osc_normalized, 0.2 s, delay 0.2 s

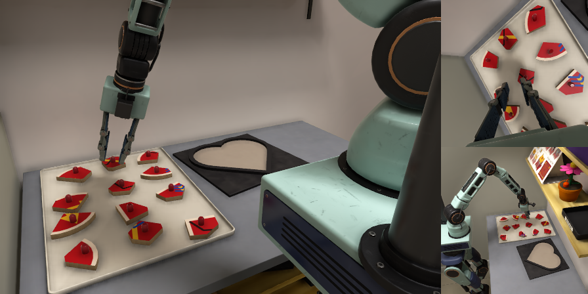R 563 265 893, 25 23 -94, -24 -92 -29, 32. Base. Camera -178 370 1227, 80 -43 -41, -47 -88 2

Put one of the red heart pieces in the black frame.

[-0.034, 0.222, -0.072, -0.160, -0.060, 0.116, 0.54, 0.000, 0.000, 0.000]
